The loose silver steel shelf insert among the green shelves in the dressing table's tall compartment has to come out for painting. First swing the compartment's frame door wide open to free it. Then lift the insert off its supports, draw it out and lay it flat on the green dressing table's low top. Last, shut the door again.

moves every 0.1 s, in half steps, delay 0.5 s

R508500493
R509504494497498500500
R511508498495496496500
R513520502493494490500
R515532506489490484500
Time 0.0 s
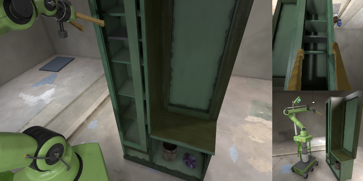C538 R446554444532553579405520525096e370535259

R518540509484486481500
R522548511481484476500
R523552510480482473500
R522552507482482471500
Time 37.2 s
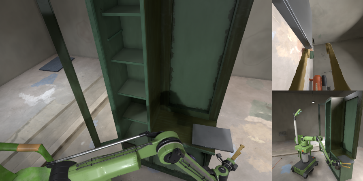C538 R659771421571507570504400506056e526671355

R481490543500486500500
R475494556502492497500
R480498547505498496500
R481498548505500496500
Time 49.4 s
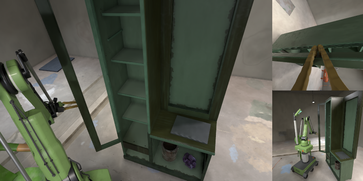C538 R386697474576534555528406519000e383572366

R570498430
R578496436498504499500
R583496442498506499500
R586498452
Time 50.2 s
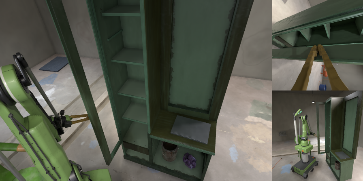C538 R414697441578535551529406519000e400567343

R585496496
R582496504
R576496509501498498500
R575496516501494498500
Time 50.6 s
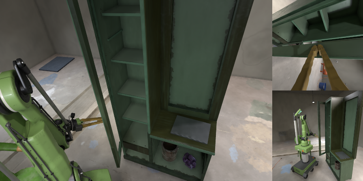C538 R432697435579535550530406518000e404566336

R574496521501492498500
R575496526501492498500
R575496533500490500500
R570496537500490500500
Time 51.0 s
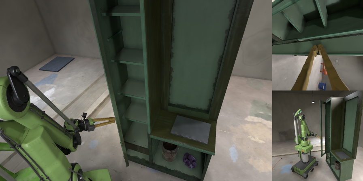C538 R452698435579535550530406518000e405566330

R565498541501492498500
R556498542501492498500
R550498537500492500500
R539498531500494500500
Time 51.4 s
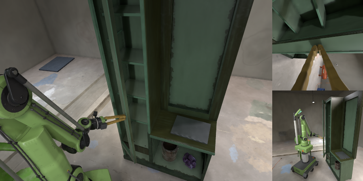C538 R466697440576535554528406520000e404566333

R531498528500496500500
R526498525500496500500
R522498521500496500500
R518498519500496500500
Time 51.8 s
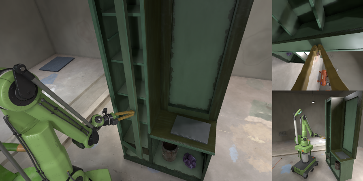C538 R480697448573534560526406522000e407567341

R516498515
R513498510502498501500
R510498507
R508500506500498500500
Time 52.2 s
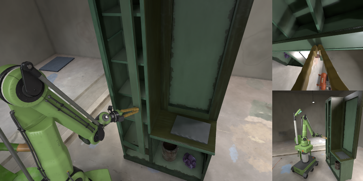C538 R486697455570534562526406523000e411567347

R507500508
R507498508
R506498505
R505498504
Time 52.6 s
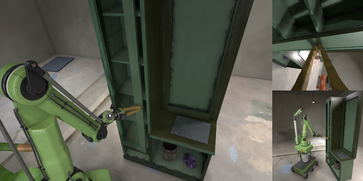C538 R489697458569534564526406523000e412567349

R505498504500498500500
R505498504
R506498505
R506500505
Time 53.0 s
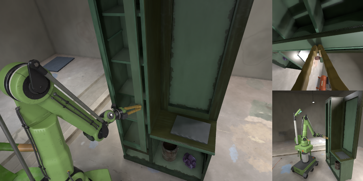C538 R490697460569534564525406523000e413568351

R508500506
R508500509
hold
hold
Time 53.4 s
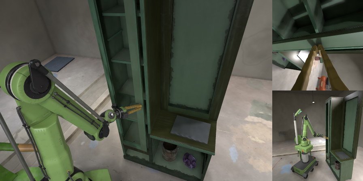C538 R490697461568534565525406524000e413568351

hold
R506498505
R502496501500498500525
R492492494
R484488485500500500540
R476486475500500500540
R473484472502500501540
R472484474500500500540
R472486477500500500540
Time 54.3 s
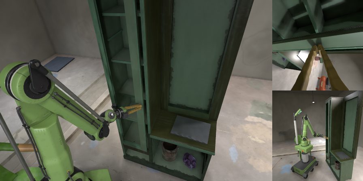C538 R490697461568534565525406524000e412568350

R472486477500500500540
R474486475500500500540
R476488479500500500540
R480490483500500500533
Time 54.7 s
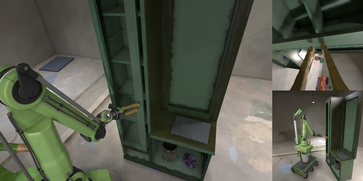C538 R484694456568534565525406523032e407566340

R485492486
R493494490
hold
hold
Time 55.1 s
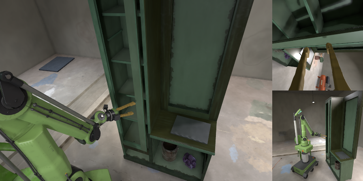C538 R478691452568534565525406524068e402566329

hold
hold
hold
hold
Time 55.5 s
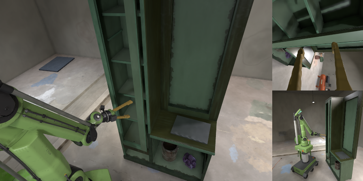C538 R474690449568534564525406524096e401567325

hold
hold
hold
hold
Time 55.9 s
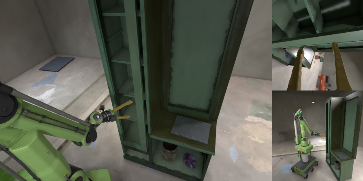C538 R474690449568534565525406524096e401567325

hold
hold
hold
hold
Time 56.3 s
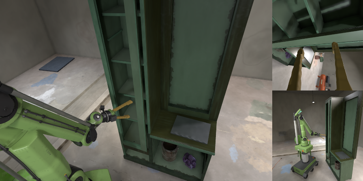C538 R474690449568534565525406524096e401567325

hold
hold
hold
hold
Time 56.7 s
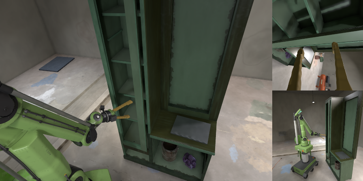C538 R474690449568534565525406524096e401567325

done
